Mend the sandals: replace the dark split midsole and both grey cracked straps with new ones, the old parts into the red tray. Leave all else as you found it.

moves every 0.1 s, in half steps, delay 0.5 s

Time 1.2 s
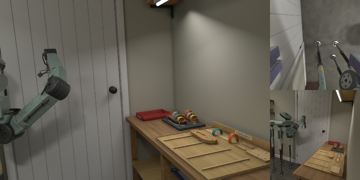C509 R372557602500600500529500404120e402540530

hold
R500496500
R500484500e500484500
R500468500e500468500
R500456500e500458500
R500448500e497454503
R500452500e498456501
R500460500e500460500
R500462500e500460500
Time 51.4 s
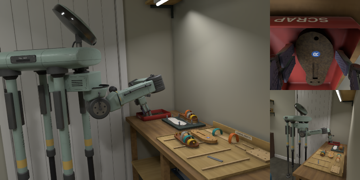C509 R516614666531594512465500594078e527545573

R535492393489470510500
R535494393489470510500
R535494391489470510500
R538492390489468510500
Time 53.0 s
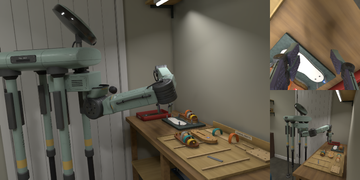C509 R543591586503600504408501540060e527546494

R531506392498474499500e440498436
R529506392500476500500e438490444
R530506390498476499500
R528510394498474499500
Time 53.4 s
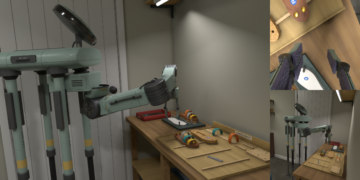C509 R550591563500600500402500521040e516545478

R531510392498474499500e450506462
R528508394500476500500e450488470
R529508392498476499500
R528510396498476499500
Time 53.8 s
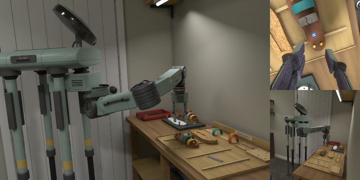C509 R556592539500600500400500502040e503546465

R532514397498472499500
R536518404500468500500
R540526411500466500500
R543532416498464499500
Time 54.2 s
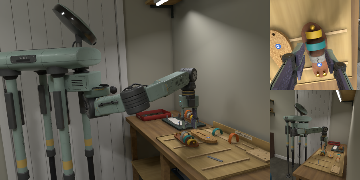C509 R563594515500600500401500484040e493547458

R544534421498462499500
R541530426499464498500
R526520455499476498500
R510506486
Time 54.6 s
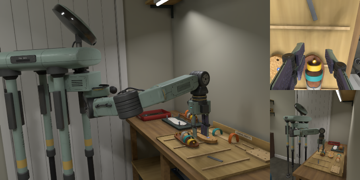C509 R570597493500600500407500462040e490552455

hold
hold
R501500502
hold
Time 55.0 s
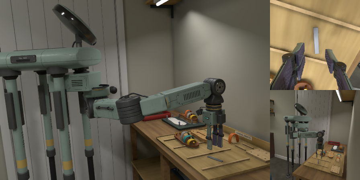C509 R579604476500600500420500440040e492556455

R501500502
R501500502
R501500502
hold
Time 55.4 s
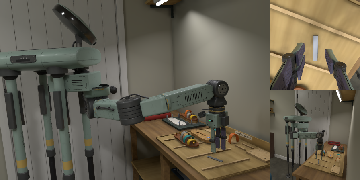C509 R579604476500600500421500438040e492556455

hold
R508526486500502500482
R514550471
R511552476501502502500
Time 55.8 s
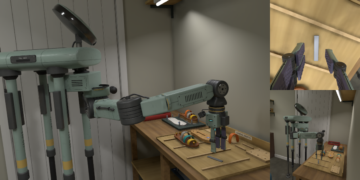C509 R580604476500600500421500438040e492556456

R505536491
R500518500
R498508499
hold
hold
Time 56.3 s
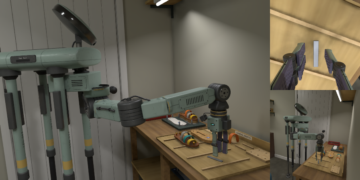C509 R581611473500600500421500439031e493560456

R500502500500500500487
hold
hold
hold
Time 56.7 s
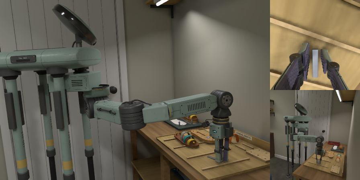C509 R582615472499600500420500440022e493561456

hold
hold
hold
hold
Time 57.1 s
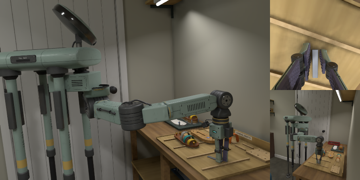C509 R582615472500600500420500439012e493561456

hold
hold
R499500498
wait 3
R500496500495514497500
R500490500489530493500
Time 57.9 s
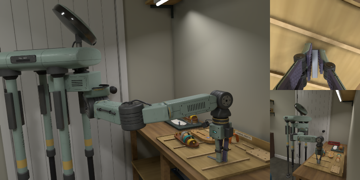C509 R581615472500600500420500440011e493561455

R499488502488536493500
R499488502485534494500
R493488502483528493500
R487488503480522490500
R477488502474512489500
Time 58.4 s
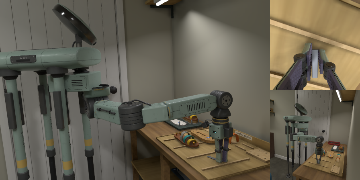C509 R581614472501600497416500445011e492560455

R470488502468504489500
R466490503463500490500
R465490505463500490500
R464490503463500490500
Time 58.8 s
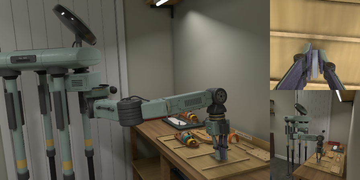C509 R580612472505599485406500467011e491555455

R464490503463500490500e493476502
R466490503465500491500
R466490503463500490500
R466490503463500490500
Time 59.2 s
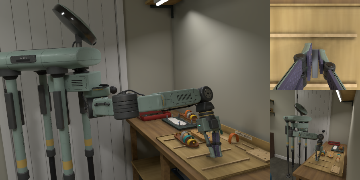C509 R574609473513591461405500470011e487548454

R467490506467500491500
R476492514479500494500
R484494521
R491492525
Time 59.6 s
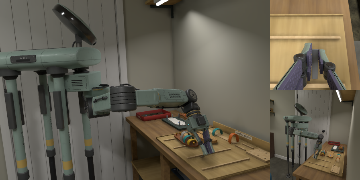C509 R566606474520576438405500470011e486542455

R493486527501502502500
R492488531505500503500
R492490531506500502500
R490494530506500502500
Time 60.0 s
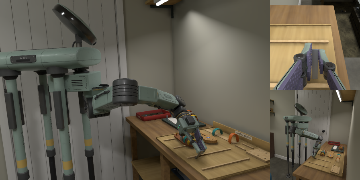C509 R560605476525561425405501469011e489539458

R490496530506500502500
R490498528
R490500528e518490517
R492500531e519474524
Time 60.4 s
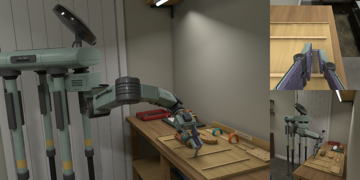C509 R558602482524562425405500470011e491538460

R492500531e519480522
R490500530
R490500530
R492502531
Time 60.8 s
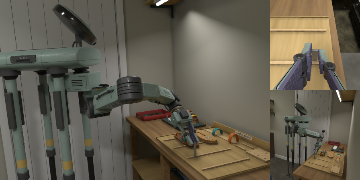C509 R556601488523564427405500470011e493537461

R490506528
R492510523
R495512517
R497508510
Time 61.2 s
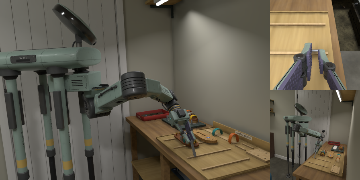C509 R554601495523564427405500470011e498534465

hold
hold
R501502498500500500513
hold
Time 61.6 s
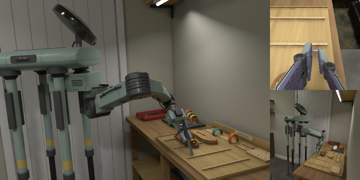C509 R552603501523564427405500470011e502535468

hold
hold
R500500500502500501500
R501500498513500506500
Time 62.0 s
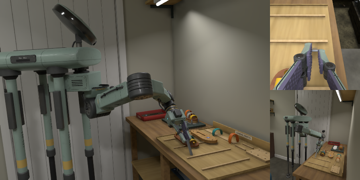C509 R552603501524564427405500470011e502536468

R502502494525500509500
R502504492530500510500
R502504494532500511500
R502502494533500509500
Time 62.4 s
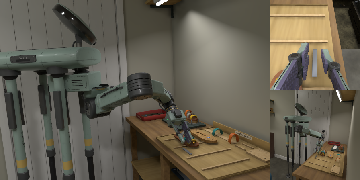C509 R552604501523564427405500470024e502536468

R502502492533500509500
R502502494531500508500
R503502495530500510500e468538473
R502504494530500510500
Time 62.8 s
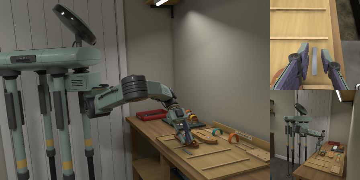C509 R552604500519578440405499470024e493538461

R502504494530500510500
R502502492532500511500
R502502492530500510500
R502502494531500508500
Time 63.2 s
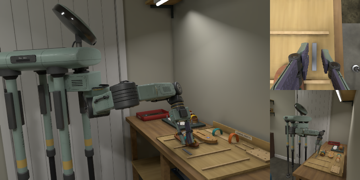C509 R553604499513591461405500470024e485545454

R502502494529500508500
R501500496519500505500
hold
hold
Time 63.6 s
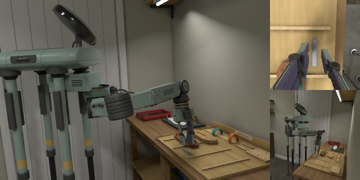C509 R553605497505598483405500470024e480553450

R504522493498502501497
R506542485
R505544489
R501532496498500499500
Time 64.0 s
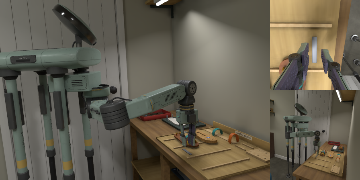C509 R554605496500600501405500470024e477557449

R500520500
R500510500
R500504500
R500502500500500500487
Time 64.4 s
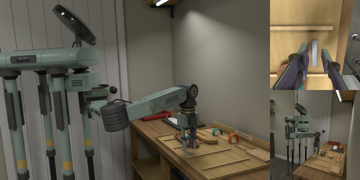C509 R554611495499600500404499470024e478560449

hold
hold
hold
hold
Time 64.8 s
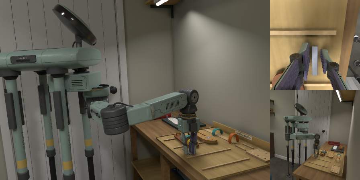C509 R555615495500600499404499470021e478561448

hold
hold
hold
R500476500
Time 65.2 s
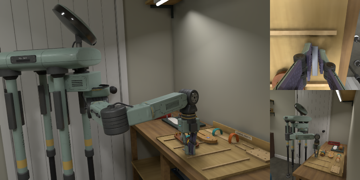C509 R555615495500600499404500470011e478562448

R502450501
R513442512499500498500
R530448527498500493500
R550464545497498489500
R567476557496498484500
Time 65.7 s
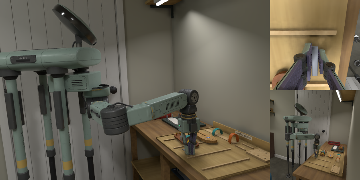C509 R554614495499600499404499470011e478560449

R574482563496498482500
R574484563496496482500
R574484565496496482500
R567488566497498481500
